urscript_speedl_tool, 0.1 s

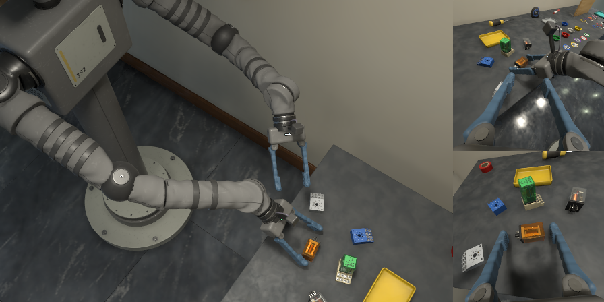R 196 1292 390, 69 64 -34, -45 0 -89, 96. L 148 1186 533, 12 56 -82, -99 0 -14, 64. Camera 1323, -3 88 47, 100 3 0

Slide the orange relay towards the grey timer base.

speedl(in_tool([-0.007, -0.001, 0.018, 0.00, 0.00, 0.00]), a=5) # right
rq_move(125) # right
speedl(in_tool([0.000, 0.000, 0.000, 0.00, 0.00, 0.00]), a=5) # left
rq_move(124) # left
